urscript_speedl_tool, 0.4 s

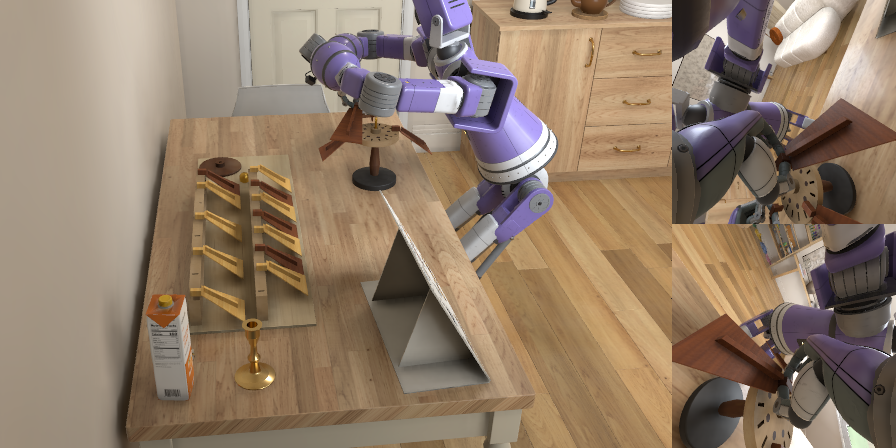R 120 947 2307, 15 83 -54, 99 -10 12, 2, tips 18 34 107, 19 57 108, 7 45 63, -10 43 55. L 68 858 2145, 12 91 40, -96 1 27, 2, tips 18 -34 107, 19 -56 108, 6 -45 62, -10 -43 55. Base. Camera 1147, 0 50 86, 100 -1 0

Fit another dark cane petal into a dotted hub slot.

speedl(in_tool([0.007, 0.000, 0.007, 0.00, 0.00, 0.00]), a=5) # right
rq_move(255) # right
set_thumb([0.000, 0.000, 0.000]) # right
set_index([0.000, 0.000, 0.000]) # right
set_middle([0.000, 0.000, 0.000]) # right
set_ring([0.000, 0.000, 0.000]) # right
speedl(in_tool([-0.049, -0.013, 0.215, 0.37, -0.02, 0.80]), a=5) # left
rq_move(255) # left
set_thumb([0.000, 0.000, 0.000]) # left
set_index([0.000, 0.000, 0.000]) # left
set_middle([0.000, 0.000, 0.000]) # left
set_ring([0.000, 0.000, 0.000]) # left
set_base([0.000, 0.000, 0.000])
